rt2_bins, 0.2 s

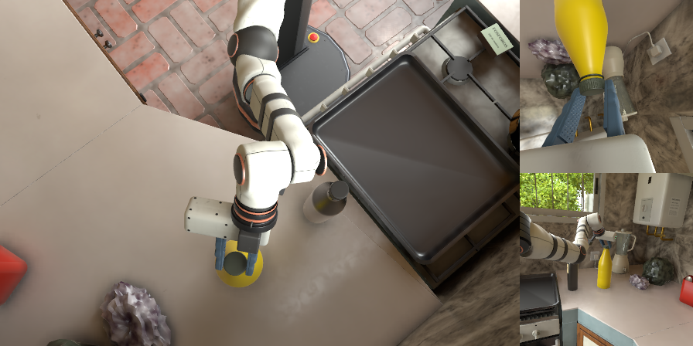R 505 -596 294, 43 -49 -76, 75 66 1, 39. Camera 510 -570 1030, -15 12 -98, 62 78 0

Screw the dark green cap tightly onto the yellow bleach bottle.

0 130 126 127 128 129 91 255
